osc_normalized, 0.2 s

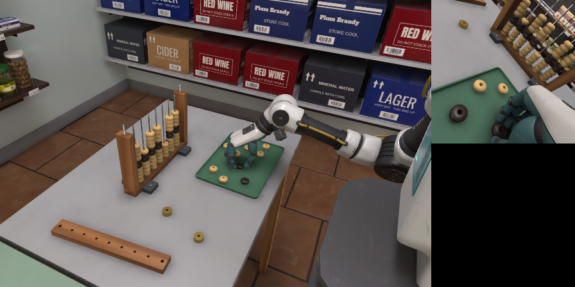R 451 -325 19, 1 2 -100, 90 44 2, 20, tips 15 28 125, 21 63 126, 4 63 125, -12 61 122, -27 64 109. Base. Camera 166 441 650, 36 -74 -57, -88 -46 4

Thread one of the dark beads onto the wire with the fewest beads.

[0.000, 0.000, 0.000, 0.000, 0.000, 0.000, 0.91, 0.005, 0.047, -0.016, 0.000, -0.032, -0.006, 0.000, -0.018, 0.000, 0.000, 0.000, 0.000, 0.000, 0.000, 0.000, 0.000, 0.000, 0.000]
